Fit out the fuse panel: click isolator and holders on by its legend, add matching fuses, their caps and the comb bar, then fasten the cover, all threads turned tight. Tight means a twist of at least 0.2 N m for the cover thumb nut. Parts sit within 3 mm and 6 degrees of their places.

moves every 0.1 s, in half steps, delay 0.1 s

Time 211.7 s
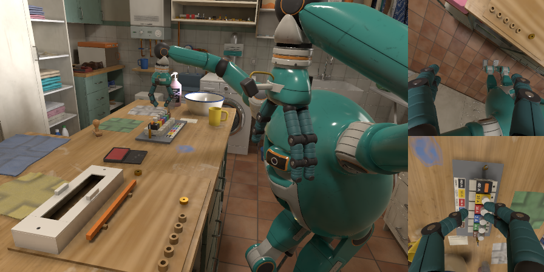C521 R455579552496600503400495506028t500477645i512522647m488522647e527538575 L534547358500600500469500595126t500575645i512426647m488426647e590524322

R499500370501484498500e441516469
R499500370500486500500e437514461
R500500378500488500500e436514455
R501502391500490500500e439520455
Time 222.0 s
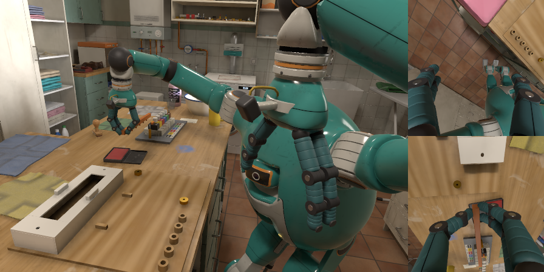C521 R438579467496599511402494519006t500488645i512511647m488512647e470537526 L528547330500600500455499589126t500575645i512426647m488426647e589524304

R499500626
R499498626504500501500
R499498626
R499500626
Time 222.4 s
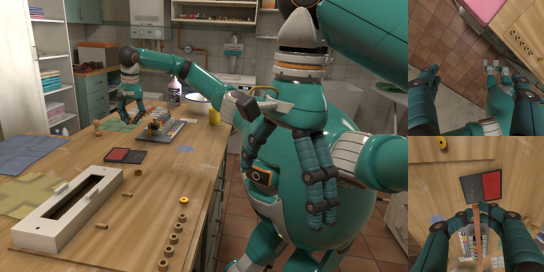C521 R437579494496599513402494519006t500488645i512511647m488512647e486537542 L528547330500600500455499589126t500575645i512426647m488426647e589524304

R499500626e566506539
R499500626503502500500
R499508623
R500522619503500500500i500482492m500481491
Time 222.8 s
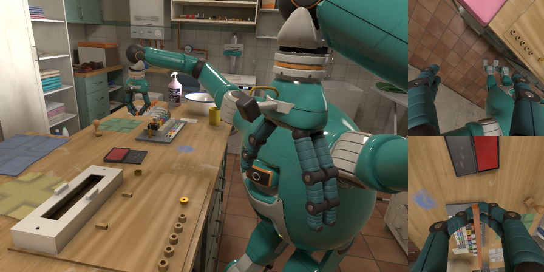C521 R437579521496599513402494519006t500488645i512511647m488512647e501538551 L528548330500600500455500589126t500575645i512426647m488426647e589524304

R500540594
R500556564
R500556534e512508507
R499546514
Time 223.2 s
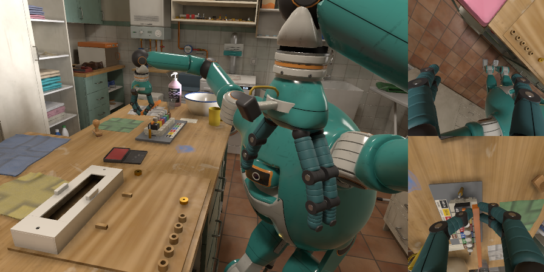C521 R437588542496599514402494519006t500488645i512511647m488511647e509537555 L528547330500600500455500589126t500575645i512426647m488426647e589524304

R499528504
R502512501
hold
R498500499
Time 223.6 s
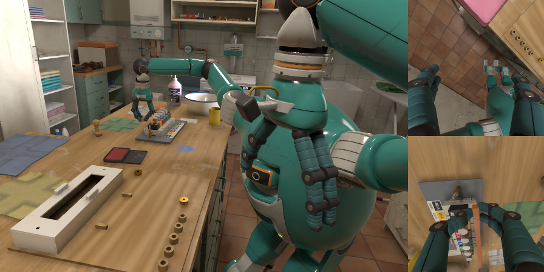C521 R437594544496599514402494519006t500488645i512511647m488511647e510539555 L528547330500600500455500589126t500575645i512426647m488426647e589524304

hold
hold
hold
R504508501503502500500
R507516500
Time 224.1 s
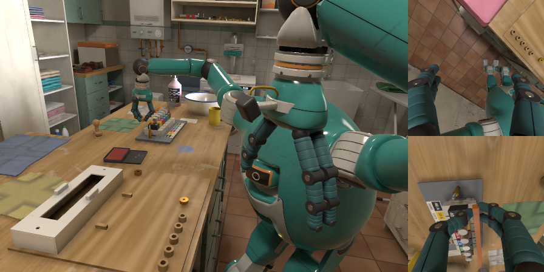C521 R437595544496599514402493519006t500488645i512511647m488511647e510538555 L528547330500600500455500589126t500575645i512426647m488426647e589524304

R506526499
R503530500
R500524500
R500516500
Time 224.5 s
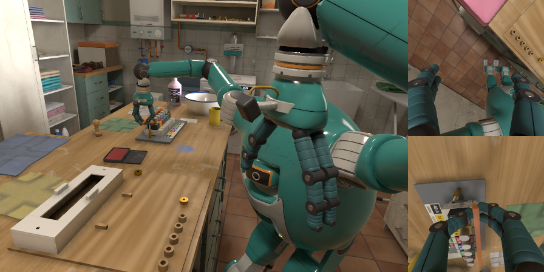C521 R438600544497599515402494520006t500488645i512511647m488511647e511538555 L528547330500600500455500589126t500575645i512426647m488426647e589524304

R500508500
R500504500
hold
hold
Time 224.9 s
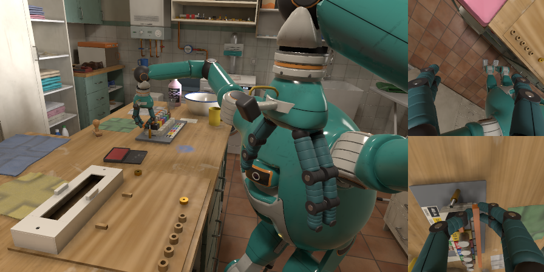C521 R438602544496599515402493520006t500488645i512511647m488511647e511538555 L528547330500600500455500589126t500575645i512426647m488426647e589524304

hold
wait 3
R502502501503502500500
R502504501
R500506500500500500500
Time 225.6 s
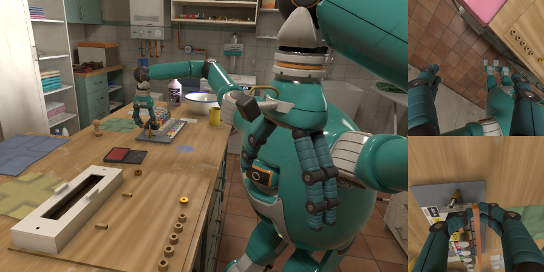C521 R438602544497599516402493520006t500488645i512511647m488511647e511538555 L528547330500600500455500589126t500575645i512426647m488426647e589524304

R500508500
R500510500
R500510500t500521489m500480490
R500508500
